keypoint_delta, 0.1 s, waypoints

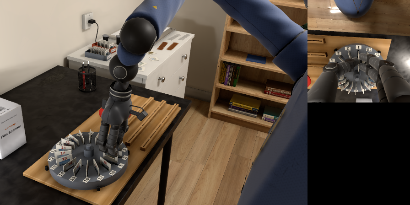R -80 597 759, -9 100 -1, -40 -5 -92, 0, tips 0 -10 176, 15 9 177, -15 10 177. Camera 700, 3 50 87, 100 -7 0

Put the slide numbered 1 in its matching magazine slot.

R504508499499501499499500500t500510495i500493497m500493497
